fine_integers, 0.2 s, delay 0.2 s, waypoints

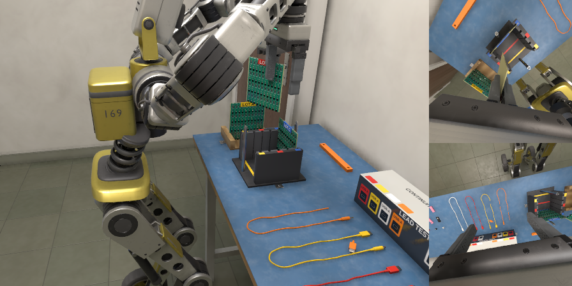R 292 -316 405, 0 0 -100, 0 100 0, 110. L 426 20 313, 0 1 -100, -87 -49 0, 4. Base. Camera -39 -977 617, 24 86 -45, 97 -26 2
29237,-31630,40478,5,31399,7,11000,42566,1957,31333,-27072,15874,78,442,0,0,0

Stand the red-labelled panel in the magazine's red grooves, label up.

29291,-31617,40453,2,31401,20,11000,41470,-4851,30089,-22661,21799,-1,43,-60,68,-8
